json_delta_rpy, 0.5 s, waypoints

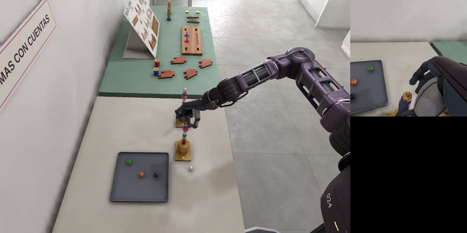R 512 -286 169, 21 43 -88, 87 -49 -3, 18, tips 14 18 91, 14 61 92, 5 37 62, -8 34 55, -18 33 49. Base. Camera 481 272 832, 8 -66 -74, -99 -15 3

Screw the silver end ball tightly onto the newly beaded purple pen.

{"arm": {"position": {"x": -24.2, "y": 26.7, "z": 10.0}, "rotation": {"roll": -6.6, "pitch": 0.4, "yaw": 14.1}, "grip": 0.22, "thumb": {"thumb_x": -0.2, "thumb_y": -0.5, "thumb_z": -0.8}, "index": {"index_x": 0.5, "index_y": -0.3, "index_z": -0.3}, "middle": {"middle_x": 0.0, "middle_y": 0.0, "middle_z": -0.1}, "ring": {"ring_x": 0.0, "ring_y": 0.5, "ring_z": -0.2}, "little": {"little_x": 0.5, "little_y": -0.3, "little_z": 1.2}}, "base": {"forward": -0.2, "left": -0.4, "turn_left": 0.0}}
